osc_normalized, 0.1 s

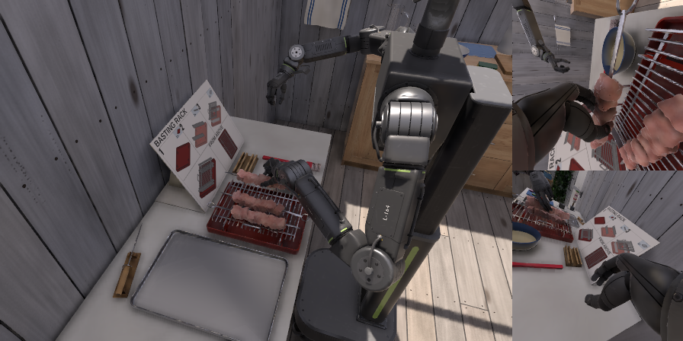R 473 -302 162, -5 26 -96, 62 77 17, 24, tips 13 21 105, 20 58 105, 5 58 106, -8 34 55, -18 33 50. L 397 117 128, 67 0 -74, 0 100 0, 29, tips 13 -20 104, 21 -61 105, 6 -61 105, -8 -35 47, -18 -35 42. Base. Camera 207 840 858, 21 -70 -68, -95 -30 1

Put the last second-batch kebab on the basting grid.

[0.000, 0.000, 0.000, 0.000, 0.000, 0.000, 0.40, 0.000, 0.000, 0.000, 0.000, 0.000, 0.000, 0.000, 0.000, 0.000, 0.000, 0.000, 0.000, 0.000, 0.000, 0.000, -0.004, 0.000, -0.009, -0.002, -0.008, 0.000, 0.65, 0.000, 0.000, 0.000, 0.000, 0.000, 0.000, 0.000, 0.000, 0.000, 0.000, 0.000, 0.000, 0.000, 0.000, 0.000, 0.000, 0.000, 0.000]
